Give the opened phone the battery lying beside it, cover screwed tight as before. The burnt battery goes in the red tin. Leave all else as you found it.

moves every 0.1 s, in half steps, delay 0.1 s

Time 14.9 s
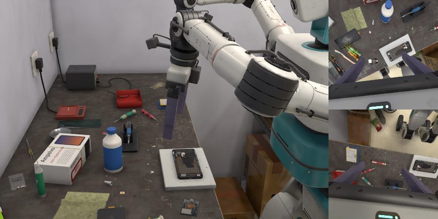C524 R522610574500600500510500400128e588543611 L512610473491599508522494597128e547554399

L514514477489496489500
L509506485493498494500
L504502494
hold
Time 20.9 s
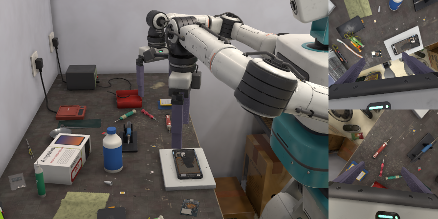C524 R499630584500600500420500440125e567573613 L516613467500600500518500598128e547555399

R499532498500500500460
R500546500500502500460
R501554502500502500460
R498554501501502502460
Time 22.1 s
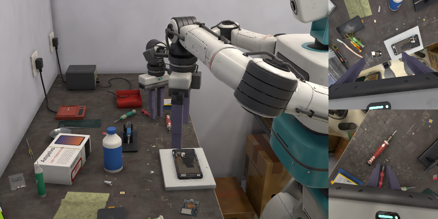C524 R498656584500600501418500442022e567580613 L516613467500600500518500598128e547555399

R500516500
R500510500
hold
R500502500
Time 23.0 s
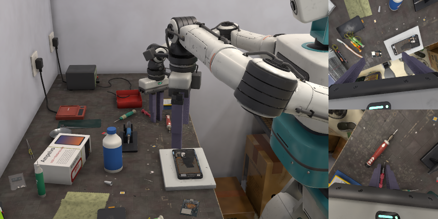C524 R499659584500600501418500442006e567581613 L516613467500600500518500598128e547555399

hold
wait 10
R500488500e501492502
R500470500e504486499
R500446500e505484502
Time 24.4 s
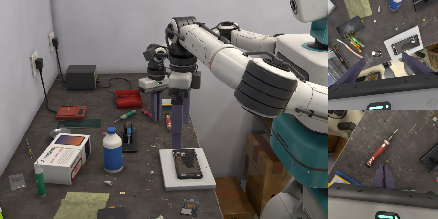C524 R498658584500600501418500442005e567580613 L516613467500600500518500598128e547554399

R500428500e505484502
R500428500e502480499
R500444500e500488500
R500470500e500498500
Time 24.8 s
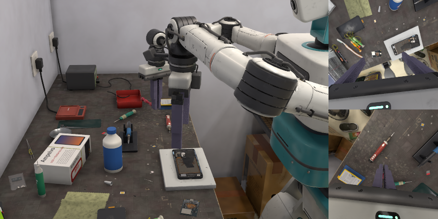C524 R499644584500600501418500442005e568576614 L516613467500600500518500598128e547555399

Re500498500
hold
hold
B500500499
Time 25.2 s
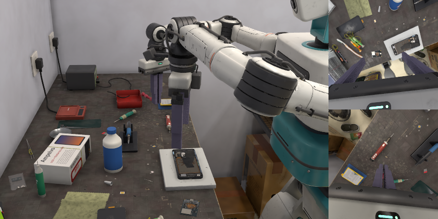C524 R499640584500600501418500442005e568576613 L516613467500600500518500598128e547554399

B500500488
B500500472
R501500504 B500500459
B500500456
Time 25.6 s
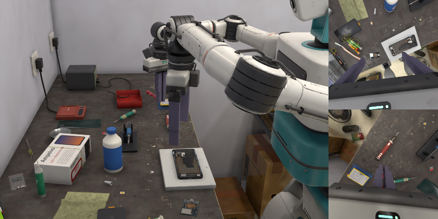C524 R504640591500600501415501447005e573576615 L515613473500600500524500597128e544554402

L501500502 B500500465
L500500500 B500500483
R497500497 L499500496
L499500496
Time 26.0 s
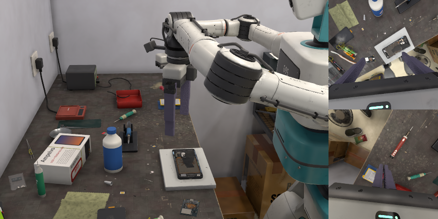C524 R514640601500600500411500455005e587576620 L515613483500600500532500595128e535554411

R500500500
hold
hold
hold
R500492500
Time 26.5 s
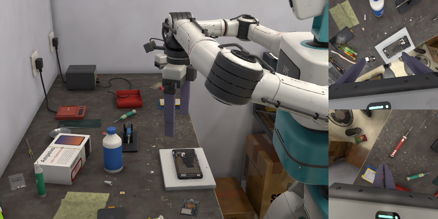C524 R513640600500600501411500454005e586576620 L515613482500600500532500595128e536554411

R500482500500502500500
R501470493500512500500
R503462486500524500500
R504460473500548500500
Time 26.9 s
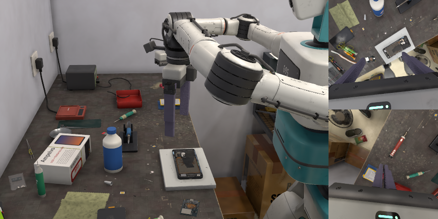C524 R514637600500600501409500458005e586575620 L515613482500600500532500595128e536554411

R508462460497570499500
R511470448490582497500
R511480442480586499500
R511492435470584499500
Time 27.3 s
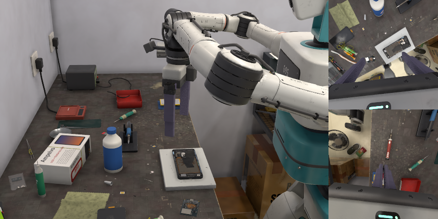C524 R515629591500600498400500505005e584573619 L515613482500600500532500595128e536554411

R508498430462582496500
R508500428456580492500e539504512
R510500429454578488500e542510513
R510498429454576482500e541516511
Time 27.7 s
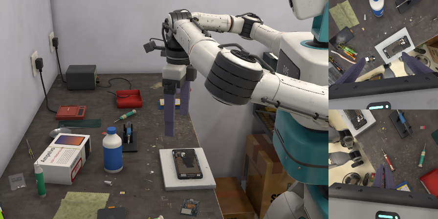C524 R517628576494596472423514562005e591575621 L514613482500600500532500595128e536554411

R510498429451572475500e538512508
R508496430449568469500
R509496432449566464500 L499500503500500500460
R511496431448560456500 L496498512500498500460
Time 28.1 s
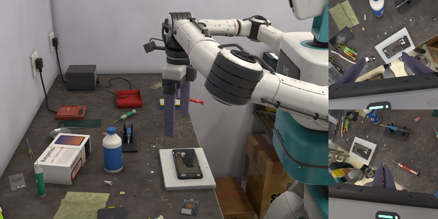C524 R519627560487582444471551581005e599578623 L515613482500600500532500595128e536554411

R512494433446556453500 L493498526500496500460
R512494433447550448500 L489496548500492500500
R512494435445546444500 L485494569500490500500
R511494435446540440500 L481494581501488502460
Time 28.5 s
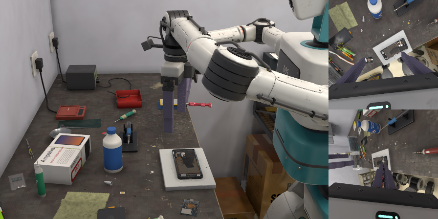C524 R522626545483559421528579554005e604580624 L513612488501600500528500596114e535554417

R512492435445532438500 L481494585501488502460e502494592
R512490435446526436500 L490498582501490502460e508494585
R513492436447520433500 L500506575501492502460e510500578
R514492438447514433500 L510514567501496502460
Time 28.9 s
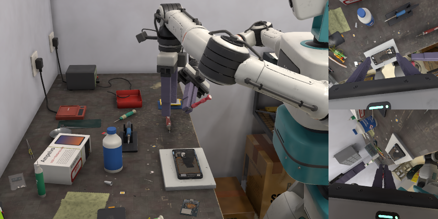C524 R525624530482531407574566508005e602583624 L510611507501600500520500598088e535553437

R512490445450510436500 L517520558501498502470
R508492460463506450500 L516516541
R505496474475502469500 L512510525
R503498486488500486500
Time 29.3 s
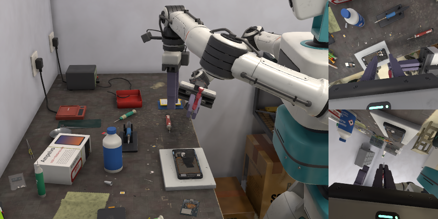C524 R527623518483504402596524484005e595587622 L513615519500600499517501598039e537555449

L501502504
R500498500
L500500500
hold
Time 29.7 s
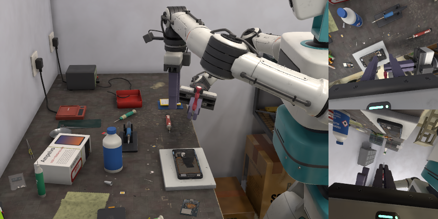C524 R527622516483500402597516483005e594589622 L513615521500600500517500598039e537556450

hold
L506502498
L514504497
L524506495
L535508495
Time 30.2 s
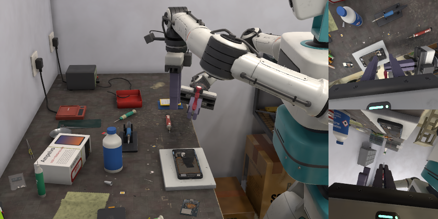C524 R527622517483500402597516483005e594589622 L515616520500600500517500598039e537556449

L538508493e498492484
L538506493e498492486
L532504494e499494487
L524502495
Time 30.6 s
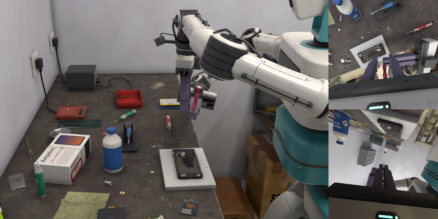C524 R527622517483500402597517483005e594589622 L523617519499600500517500598039e536555445

L516502496
L508500499
L503500501
hold
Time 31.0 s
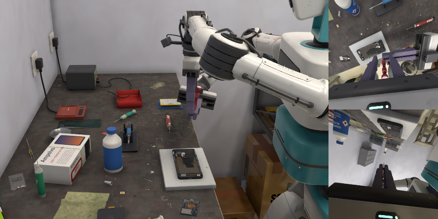C524 R527622517483500402597517483005e594589622 L526618518499600500517500598039e536554444

hold
L500500500500500500460
hold
hold
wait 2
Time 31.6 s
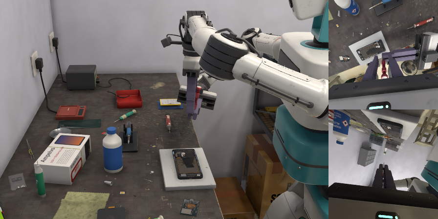C524 R527622517483500402597517483005e594589622 L527618518500600500517500598023e536554444

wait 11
R500500500500500500525
hold
hold
hold
hold
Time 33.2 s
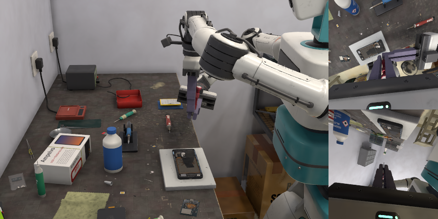C524 R527622517483500402597517483005e594589622 L527618518500600500517500598011e536554444

hold
hold
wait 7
R504500509
R506500519
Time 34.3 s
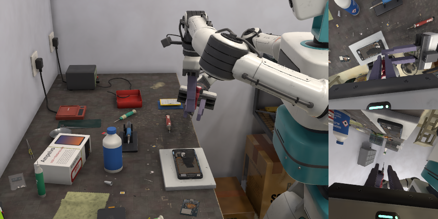C524 R527622517483500402597517483030e594589622 L527618518500600500517500598011e536554444

R508502529500500506500
R513502532503500518470
R523504519509500537500
R532506500512500558500 L501500497
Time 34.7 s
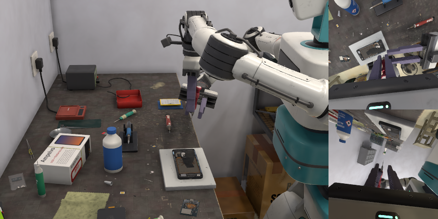C524 R529623522482500402596523483030e598587623 L527618518500600500517500598011e536554444

R535508486516500571500 L496500491
R537510479519500579500 L491500484
R538510476520500582500 L492500480
R537510474520498581500 L492498480499494498500
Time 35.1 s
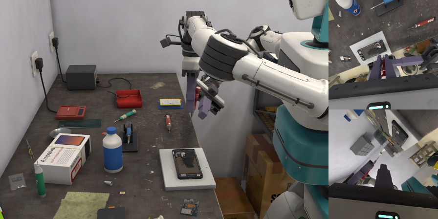C524 R537624520481503402571569488000e604587624 L526618516500600500517500598011e536554442

R532510468518496572500 L496494489499456498500
R527512459513498559500 L500492500499416498500e508480499
R517514446509498537500e470514495 L504498505501400497500e509476501
R507514432505498517500e451522492 L509510505501398497500
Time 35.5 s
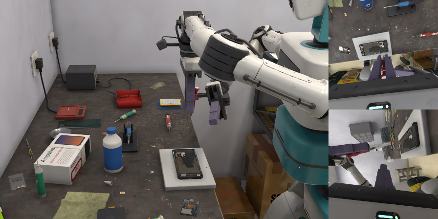C524 R544627513481505402524597500000e605587624 L525617514501600500484500599011e536552440

R497514424 L511522506501398497500
R496516422 L514528507502396499500e504492499
R498518430 L515532509502396499500e506486498
R498520441 L517534510504398499500e507484501
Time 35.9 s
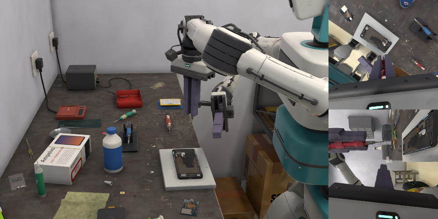C524 R545630496481505402517599502000e593595621 L527621515501600502418500558011e537550440

R498526462 L517536510504398499500e509484505
R498530484 L517536510504396500500e510484509
R498526494 L517536510503396501500e512482514
R499518498 L516536508503396501500e516480524
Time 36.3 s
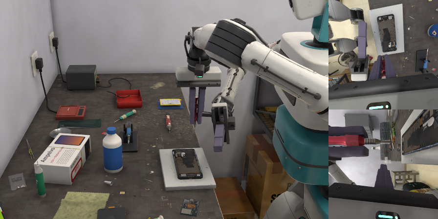C524 R544636487481505402517599502000e587603616 L531629518499600505402500482011e539546441

L515532509503396501500e520478529
L512530508503396501500e524476533
R501500502501500502500 L509530507503396503500e526478537
L506528504501404504500e519490536
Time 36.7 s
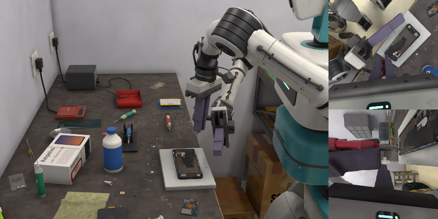C524 R544638487481505402517599502000e586605616 L534637520494600504444500417011e543541448

L503516501501442502500e507500519
L501504502502480499500
hold
L500498500500500500500
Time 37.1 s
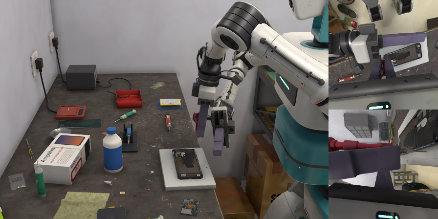C524 R544638487481505402516599502000e586604616 L535641520491600501487500401011e546540452

hold
hold
L499500498500544500500
L499502496500588500500e475520469
L498502494500600500500
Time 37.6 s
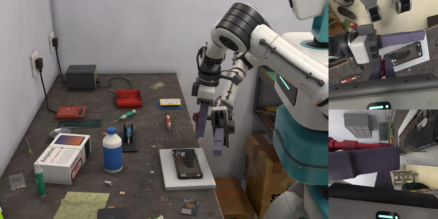C524 R544638487481505402516599502000e586604616 L535641520491600502474500403011e544541451

L499500496500600500500
L497502499500602500500e477534475
L495502498500602500500
L497502497498600501500e482534483
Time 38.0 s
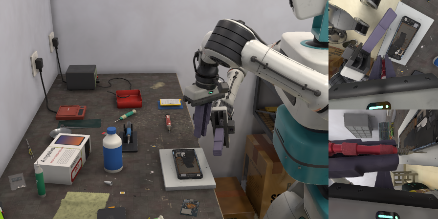C524 R544638487481505402516599502000e586604616 L534641519496600508413500450011e538548443

L496502500500600500500
L496502501500602500500e487534494
L496502501500602500500
L497502503501602502500e492528507
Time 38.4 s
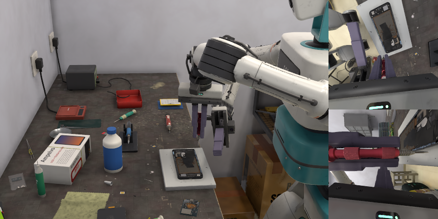C524 R544638487481505402516599502000e586604616 L533641519503600508403500525011e535556441

L497502503501602502500
L499502503500602500500
L500502504500602500500e500520522
L498500505500602500500
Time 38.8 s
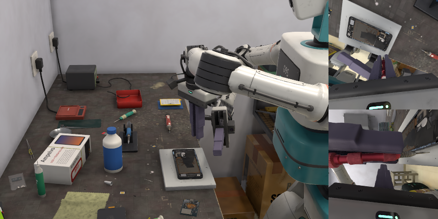C524 R544638487481505402516599502000e586604616 L533642520508600504449500586011e533563443

L500500504500594500500
L499502503501558502500
L500500500501520502500
hold
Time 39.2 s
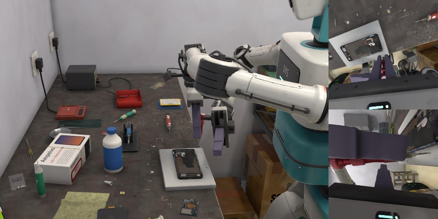C524 R544638487481505402516599502000e586604616 L533642521509600499511500599011e533567447

hold
hold
L496496501500532500500e503496507
L494492502500564500500
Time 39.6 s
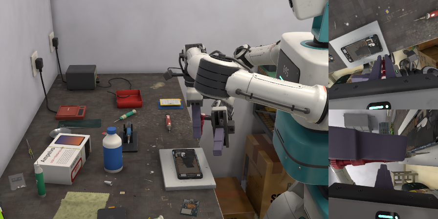C524 R544638487481505402516599502000e586604616 L533642520508600499516500599011e533567447

L492496501500572500500
L489502500500574500500e503506512
L489504500500574500500e503506512
L488504498501574502500e500506506
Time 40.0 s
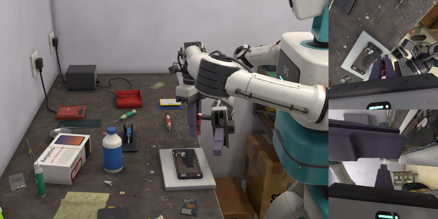C524 R544638487481505402516599502000e586604616 L531641521506600494566500575011e534567450

L491508499503574501500e499508503
L496512500502568499500e499510503
L498512501500542500500e500506500
L498508501
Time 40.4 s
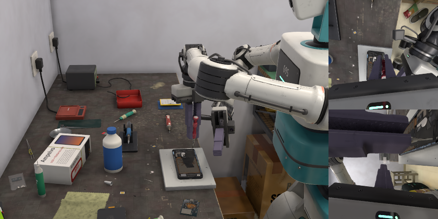C524 R544638487481505402516599502000e586604616 L529643520503600493595500532011e534569451

L500508500
L500508500
hold
hold
L500500500
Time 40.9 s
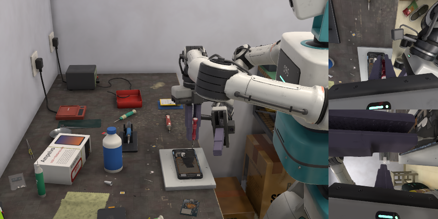C524 R544638487481505402516599502000e586604616 L529644521502600493595500530011e534570451

L500496500
hold
hold
L500504500
L500508500
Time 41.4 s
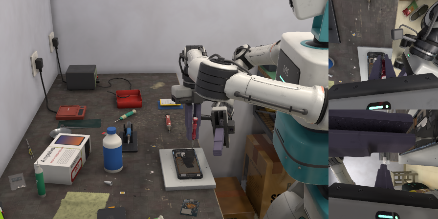C524 R544638487481505402516599502000e586604616 L529644521502600493595500530011e534570451

hold
R500500500
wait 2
L500500500
L500496500
hold
